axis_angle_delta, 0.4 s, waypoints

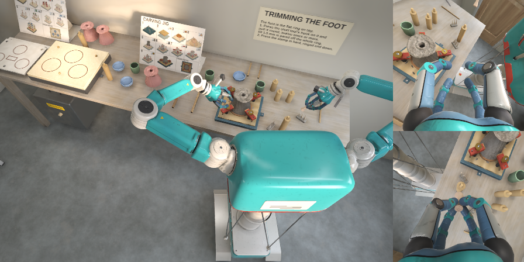R 369 -202 250, 0 50 -86, 78 -54 -32, 9, tips 0 -10 123, 11 0 122, 0 12 123, -11 0 123. L 386 200 269, 0 -79 -61, -40 -56 72, 38, tips 0 26 123, 26 0 123, 0 -25 123, -25 0 123. Base. Camera -386 348 1256, 52 0 -86, 0 -100 0

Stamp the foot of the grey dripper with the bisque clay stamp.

right position: 2.0 9.4 4.9; rotation: 0.97 -0.19 0.17 37.9; gripper: 0.0; thumb: 0.0 1.2 -0.7; index: -1.5 0.0 -0.9; middle: -0.1 -1.8 -1.0; ring: 1.8 0.0 -1.1
left position: 1.5 -8.3 3.8; rotation: -1.00 0.06 0.04 25.2; thumb: 0.0 0.1 0.0; ring: 0.0 0.0 0.0
base: 0.0 0.0 0.0
